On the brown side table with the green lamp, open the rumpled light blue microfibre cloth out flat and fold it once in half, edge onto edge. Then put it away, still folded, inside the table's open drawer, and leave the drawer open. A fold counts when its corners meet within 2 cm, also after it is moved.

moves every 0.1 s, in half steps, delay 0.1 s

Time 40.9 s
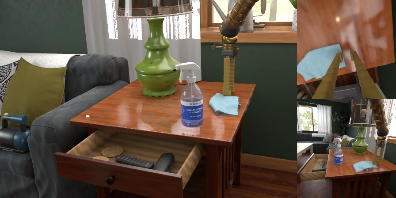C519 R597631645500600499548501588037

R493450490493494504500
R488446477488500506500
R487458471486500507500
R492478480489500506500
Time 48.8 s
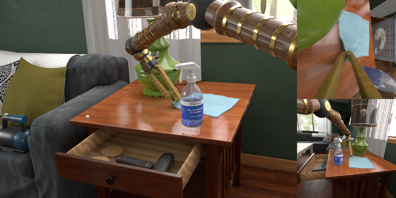C519 R527627613555581479571441462003

R500498500500500500517
hold
hold
hold
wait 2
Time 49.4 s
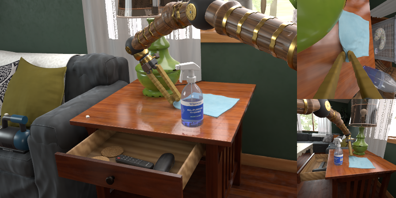C519 R527627613555581479571441462017

R498498501503500501503
R488486506510498502500
R480474513517494502500
R482474518524492508500
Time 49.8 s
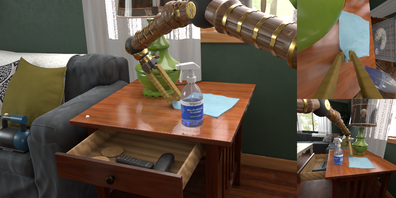C519 R525625614555582483572443460023

R493480522528494515504
R504484521530496523500
R510488519529498525500
R515490519527498526500
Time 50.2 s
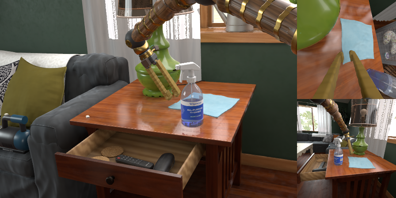C519 R524622619546589502579460453027

R518494522526498527503
R525496525521502532500
R528498528516504535500
R532500531514506536500
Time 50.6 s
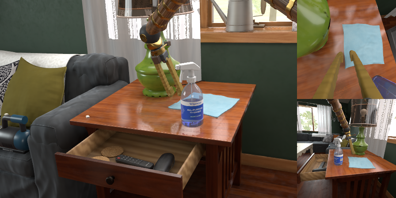C519 R529621624527595518584486447030

R535504532511506535503
R539508536505506536500
R541508539498504535500
R539510536494502532500
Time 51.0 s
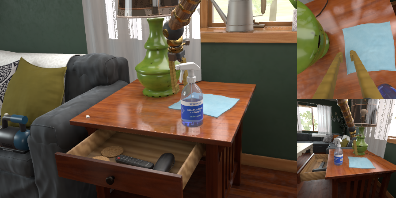C519 R538623632501597522581512443033

R531510529493502526500
R518506518495500516500
hold
hold
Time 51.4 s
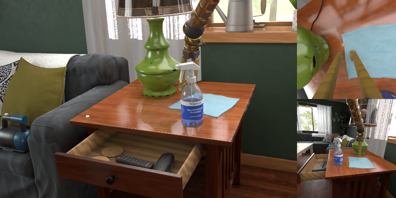C519 R542624636489598519579521442033

hold
R498516501493500495500
R496534502483500489500
R496538502479500486500
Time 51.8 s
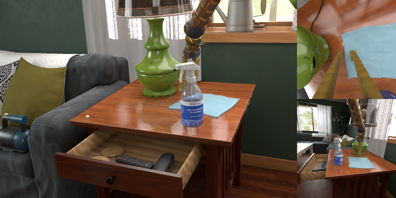C519 R542626636491598515579516442033

R498528501483500484500
R500522500488500486500
R502518499493500490500
R503508501
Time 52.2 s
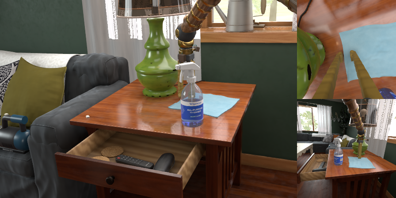C519 R541632637501600504580501440033

hold
hold
R502504499500500500467
hold
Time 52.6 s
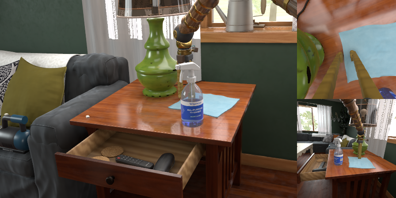C519 R541632637502600503580500440033

hold
hold
R500504500
hold
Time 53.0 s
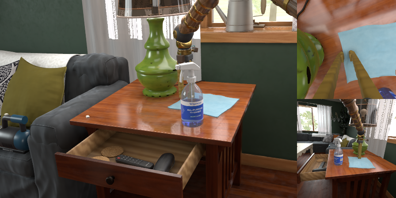C519 R542632637503600502580499440014

hold
hold
hold
hold
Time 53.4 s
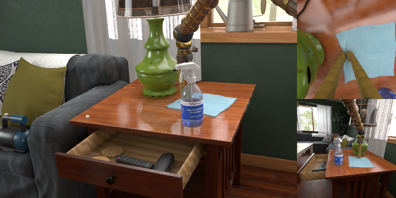C519 R541632637502600503580500440003

hold
hold
R503498496507500510500
R508490494516500521500
R511484492520500530500
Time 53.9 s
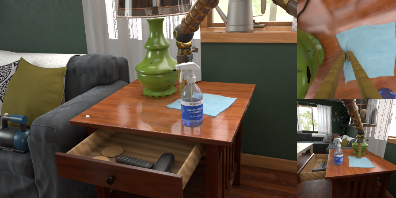C519 R542632636498600506580505441003

R514480488521500532500
R516482487520500530500
R519484488519500528500
R517488489517500525500
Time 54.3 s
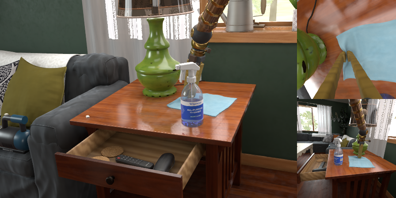C519 R545629634477595521576531443003

R517492489515500519500
R514494488512500519500
R515496490512500519500
R513496491512500519500
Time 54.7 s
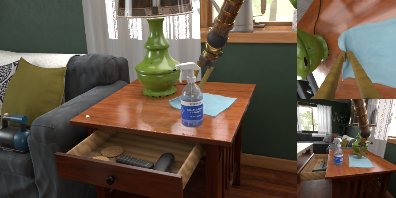C519 R548627632463588531570548447003

R511494492511500517500
R511494492511498517500
R512496489511498517500
R518498486515500519500
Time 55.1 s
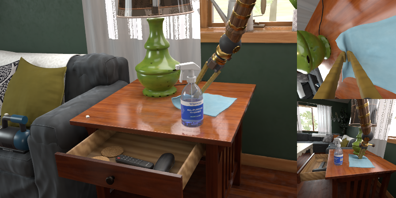C519 R551627630453580538564561452003

R523498483516500521500
R528498481516500521500
R534498475516498521500
R545498470514498518500
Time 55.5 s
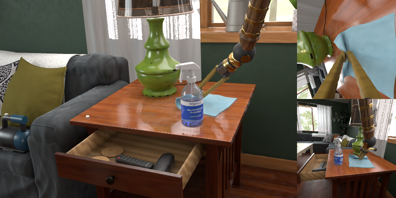C519 R556626626443567547554574460003

R553498463508500511500
R556498460504500507500
R557500459502498504500
R557502459502498504500
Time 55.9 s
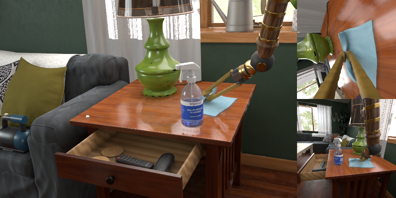C519 R568626618438559551548580465003

R555502458502500504500
R549502463
R542504471
R529504478500498500500
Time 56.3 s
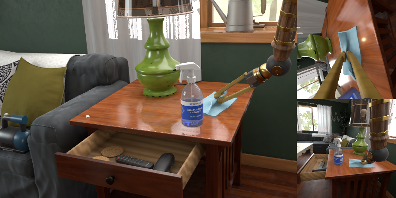C519 R579627609437558552546582466003

hold
R504500498
hold
hold
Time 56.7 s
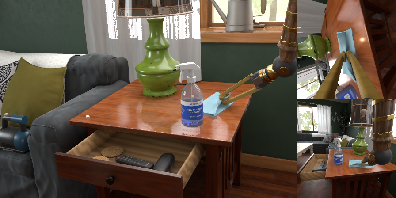C519 R582627607436558551547582466003

hold
hold
hold
R500498500500500500517
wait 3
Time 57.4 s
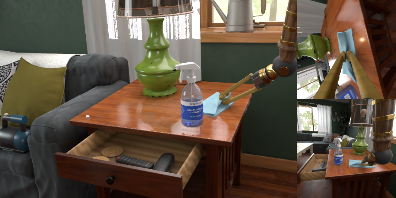C519 R582627607436558551547582466009

hold
hold
R504494495500500500503
R516484487498500496500
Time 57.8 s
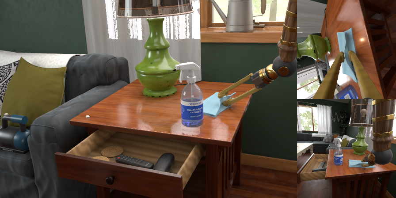C519 R582627607436558551547582466023

R522474486495498491500
R520470492495494487500
R516472496497488481503
R510476502501480477500
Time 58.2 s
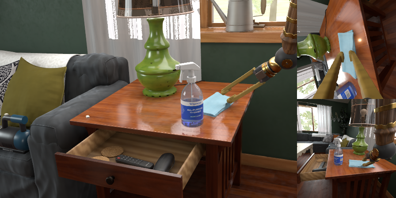C519 R586621605440564547555576467026

R506478508502476474500
R505478513501476472500
R505480513500476470503
R505480513503476471500
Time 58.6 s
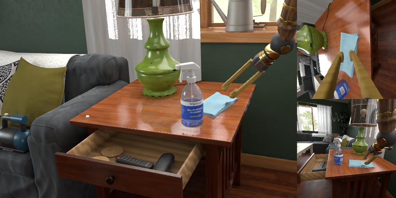C519 R587617607446575537574564480029

R505480513503476471500
R503484514501476472500
R504486516501476472503
R505490518504476473500
